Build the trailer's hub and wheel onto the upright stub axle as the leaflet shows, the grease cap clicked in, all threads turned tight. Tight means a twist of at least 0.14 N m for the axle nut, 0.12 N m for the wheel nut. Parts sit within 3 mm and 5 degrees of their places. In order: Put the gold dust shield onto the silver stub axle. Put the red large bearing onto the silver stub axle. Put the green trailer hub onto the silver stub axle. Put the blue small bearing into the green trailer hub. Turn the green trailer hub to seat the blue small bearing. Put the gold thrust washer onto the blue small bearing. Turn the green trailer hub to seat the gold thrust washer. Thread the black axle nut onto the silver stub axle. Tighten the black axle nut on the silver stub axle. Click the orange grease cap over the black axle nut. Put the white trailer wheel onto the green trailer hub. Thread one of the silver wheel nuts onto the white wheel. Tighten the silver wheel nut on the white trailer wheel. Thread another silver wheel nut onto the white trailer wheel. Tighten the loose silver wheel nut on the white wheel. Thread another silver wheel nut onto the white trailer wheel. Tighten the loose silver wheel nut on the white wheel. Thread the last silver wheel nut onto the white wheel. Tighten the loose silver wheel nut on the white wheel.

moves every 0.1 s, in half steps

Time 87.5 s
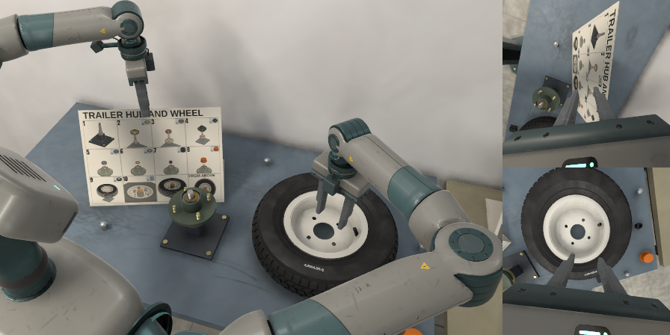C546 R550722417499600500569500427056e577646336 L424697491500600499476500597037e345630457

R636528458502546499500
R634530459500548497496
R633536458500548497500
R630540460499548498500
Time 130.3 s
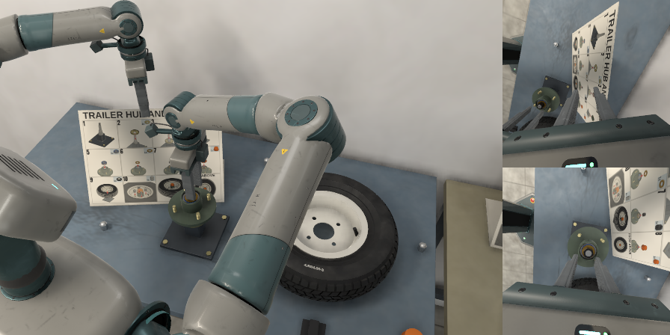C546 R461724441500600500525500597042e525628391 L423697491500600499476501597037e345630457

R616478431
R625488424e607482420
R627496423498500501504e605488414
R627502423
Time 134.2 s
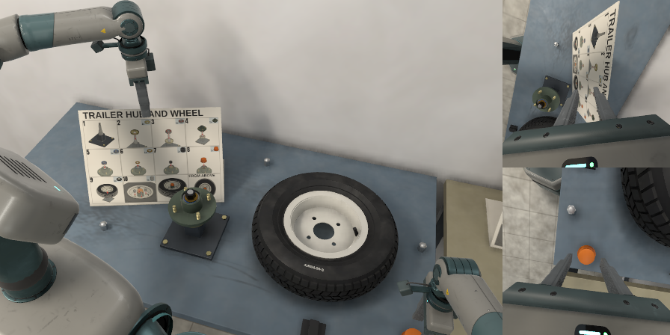C546 R598761362499600500525500597069e584657286 L424697491500600500476500597037e345631458

hold
hold
R499510498
R499524498
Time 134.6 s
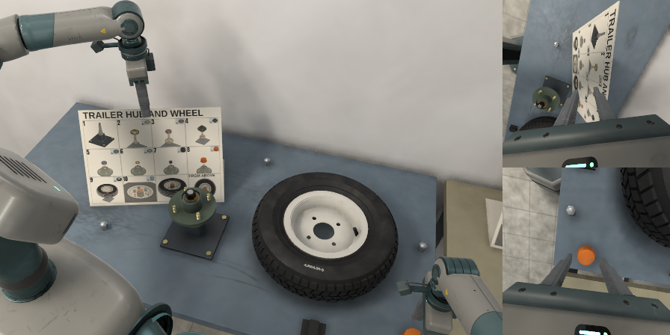C546 R597762362499600500525500597069e584657286 L424697491500600500476500597037e345631458

R499540498
R497548500
R497544500e501524522
R499536498e501526514
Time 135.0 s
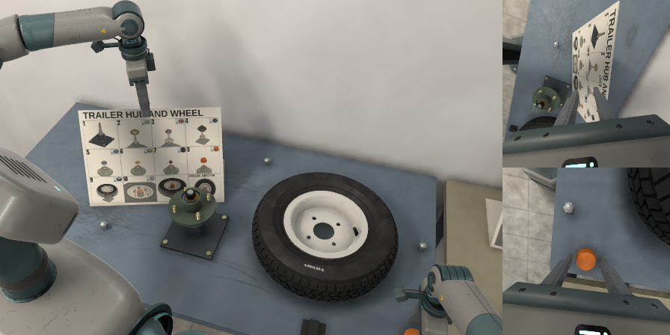C546 R597770362499600500525500597069e584660288 L424697491500600500476500597037e345631458

R499520498
hold
hold
hold
R497498500500500500460
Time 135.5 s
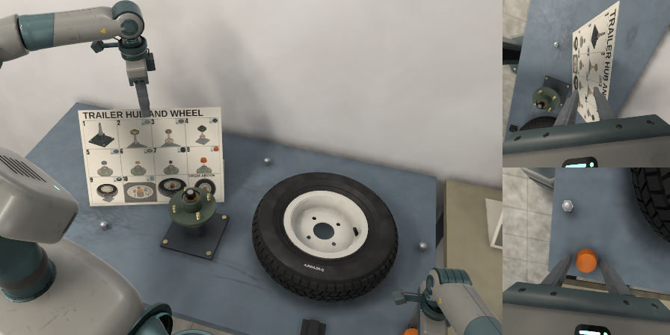C546 R597772362499600500525500597069e584662289 L424697491500600500476500597037e345630458

R499498498500500500460
R499498498499500498460
R499498498499500498490
R497494500500500500490
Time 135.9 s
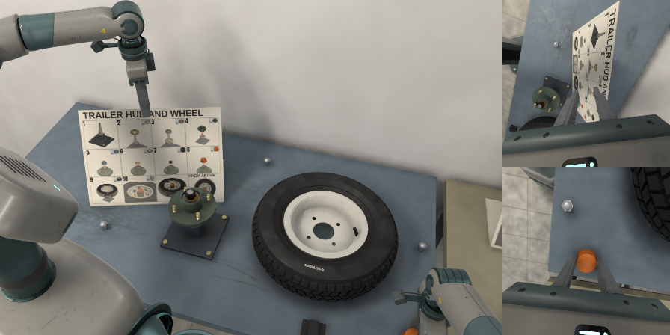C546 R597772362500600500525500597045e584662289 L424697491500600500476500597037e345630458

R497478500500500500490
R494456502
R482424509
R465400516
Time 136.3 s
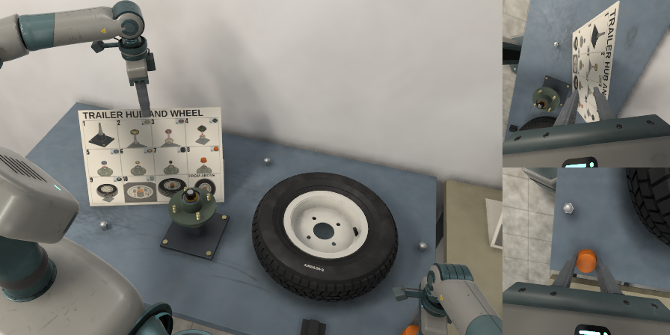C546 R597766362500600500525500597045e584660287 L424697491499600499476500597037e345630458

R441392532
R422396543
R407408552e503466538
R396418558e504464552
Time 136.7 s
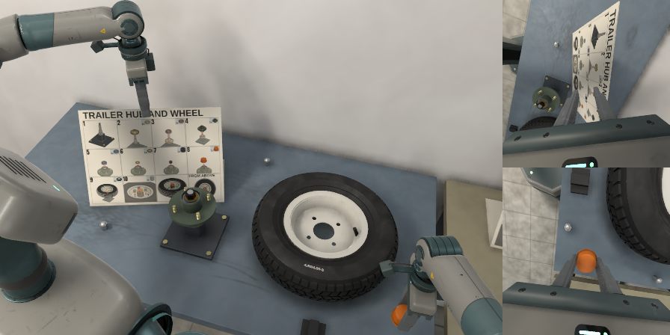C546 R586750369500600500525500597045e584656287 L424696491499600500476500597037e345630458

R390428560e504464565
R387434562e502468576
R384440565e499466586
R382444566
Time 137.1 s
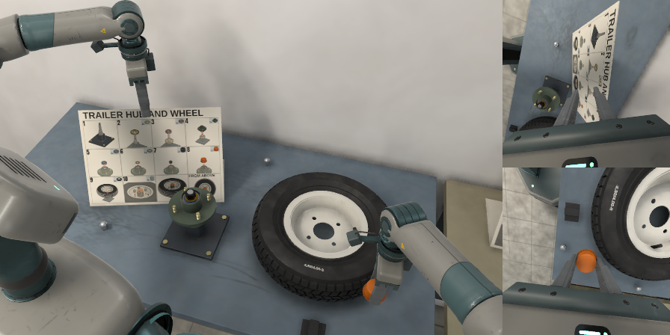C546 R568739379500600500525500597045e584650298 L424697491499600500476500597037e345630458

R382448566
R380452567
R379454565
R378458567e476466618
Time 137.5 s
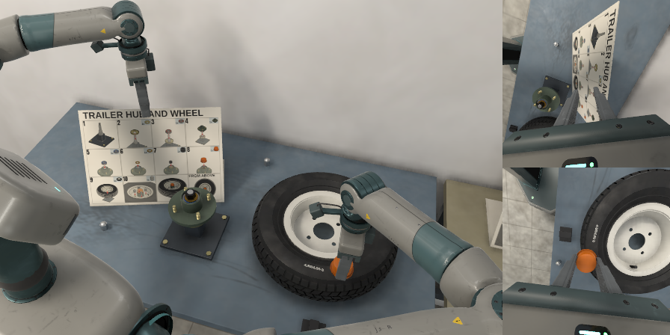C546 R552732389500600500525500597045e583645314 L424697491499600499476500597037e345631457

R378460567e470464620
R378462567e462466623
R376466568e455470624
R376468568e448474624
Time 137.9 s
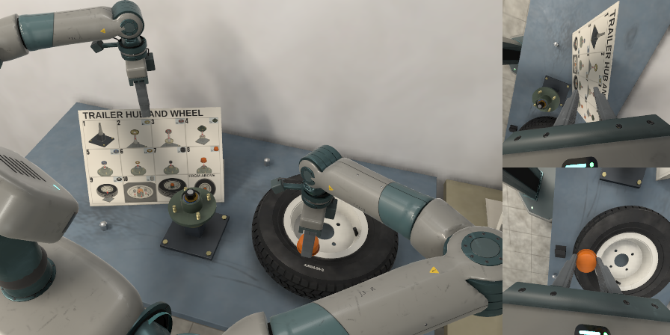C546 R532725400500600499525500597045e577639334 L424697491500600500476500597037e345630458

R377470569e443474620
R377472569
R376474568
R376478568
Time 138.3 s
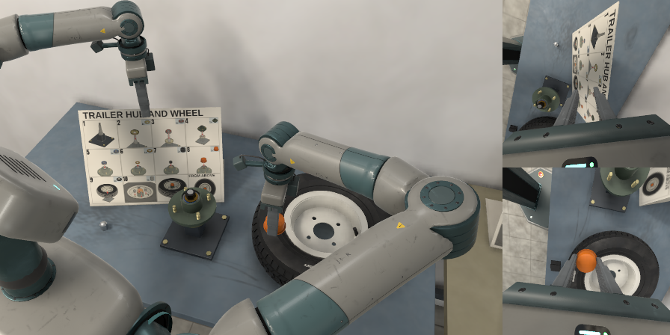C546 R510720413500600499525501597045e567634354 L424697491500600499476500597037e345630457

R376480568
R377482569
R376484568e404490602
R374488569
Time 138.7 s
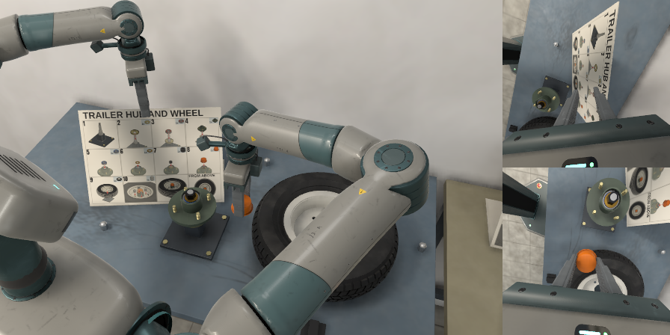C546 R492718424500600499525501597045e553632372 L424697491500600499476500597037e345630457

R374492569
R376498568
R379506568
R388516564
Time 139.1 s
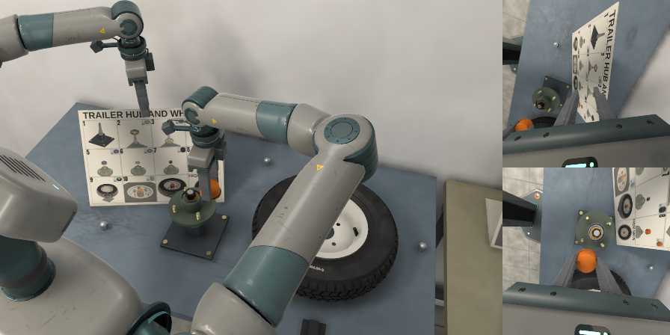C546 R469717437500600499525501597045e535632386 L423697491500600499476500597037e345630457

R412530549
R438542531
R469548516
R489548506
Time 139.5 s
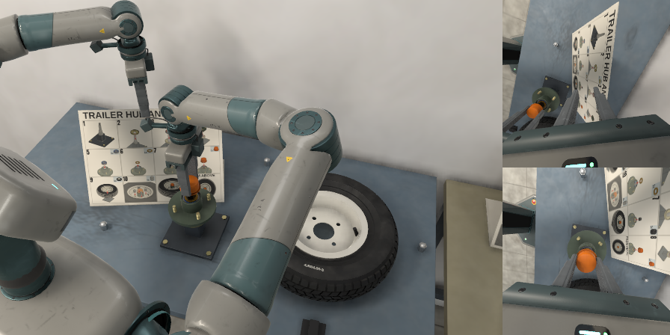C546 R457722444500600499525501597045e523637394 L423697491500600499476500597037e345630457

R499534498
hold
R500504497
hold
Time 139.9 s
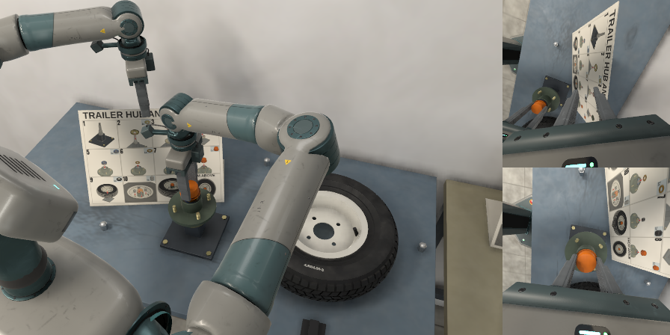C546 R456728444500600500525500597045e523640395 L424697491500600499476500597037e345630457

hold
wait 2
R502498496
R504498495
R505498494
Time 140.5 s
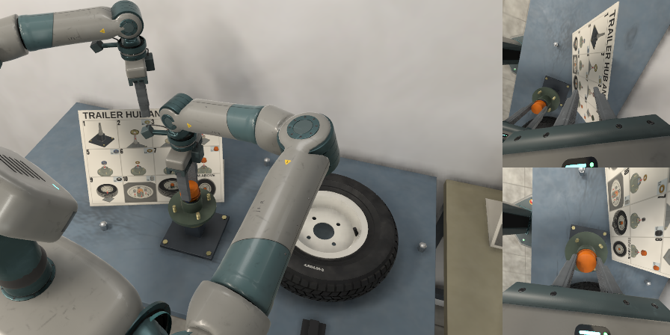C546 R457728444500600500525500597045e523640395 L423697491500600499476500597037e345630457

hold
hold
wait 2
R499506498
R497512500
